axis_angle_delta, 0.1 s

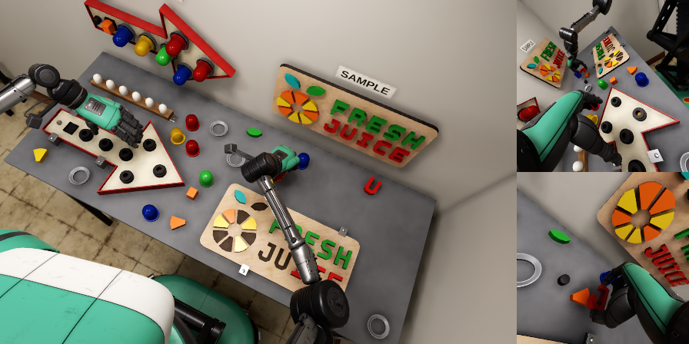R 582 -82 56, 1 -17 -99, 99 -15 4, 31, tips 15 14 124, 15 77 125, 7 44 64, -9 41 57, -22 41 52. L 424 346 146, 1 -1 -100, -17 99 -1, 96, tips 15 12 123, 21 -106 124, 4 -106 125, -13 -107 122, -28 -104 102. Base. Camera 158 -150 960, 39 12 -91, 43 -90 7

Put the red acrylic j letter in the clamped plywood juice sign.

right position: -5.6 -1.8 0.0; rotation: -0.10 0.32 0.94 2.1; gripper: 1.6; thumb: 0.1 2.2 -0.4; index: 0.2 -2.2 -0.5; middle: 0.0 0.1 -0.2; ring: -0.1 0.1 -0.1; little: 0.0 0.0 -0.1
left position: 0.0 0.0 0.0; rotation: 0.84 -0.55 -0.05 0.1
base: 0.0 0.0 0.0
